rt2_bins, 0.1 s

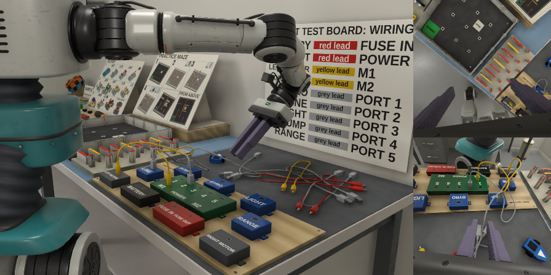R 267 -486 72, -33 63 -70, 88 47 0, 21. L 439 -43 330, 0 0 -100, 0 -100 0, 128. Base. Camera -709 -447 364, 97 4 -25, 4 -100 0

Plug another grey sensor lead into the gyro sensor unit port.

0 127 132 132 125 127 127 212 128 128 128 128 128 128 0 128 128 128
